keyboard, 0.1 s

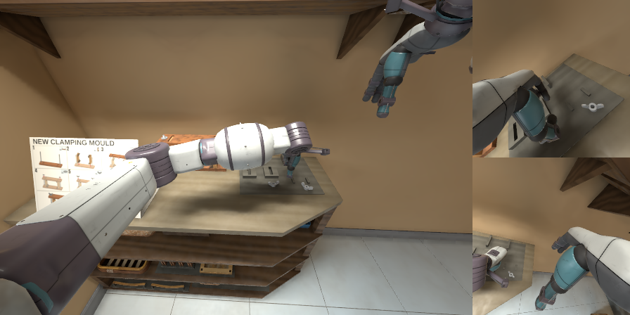R 374 123 428, 0 100 0, 42 0 91, 119, tips 21 -14 152, 30 130 154, 6 130 155. L 236 462 550, 0 100 0, -22 0 -98, 23, tips 24 -28 133, 25 -89 135, 9 -54 93. Camera 546, 0 58 82, 100 0 0

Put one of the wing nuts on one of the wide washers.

L> d19 f11 s9 q1
